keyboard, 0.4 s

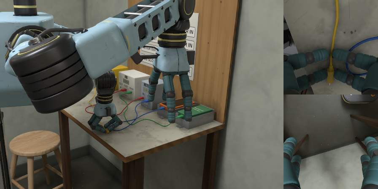R 65 237 641, 0 100 0, -29 0 96, 112, tips 19 -66 131, 19 66 131, -19 66 131, -19 -66 131. L -133 529 1102, -2 100 4, 89 0 45, 4, tips 19 10 108, 19 -11 108, -19 -12 107, -19 12 107. Base. Camera 520, 1 32 95, 100 -2 0

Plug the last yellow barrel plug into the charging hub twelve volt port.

L> x4 thumb 0 -5 0 index 0 3 0 middle 0 -1 0 ring 0 1 0
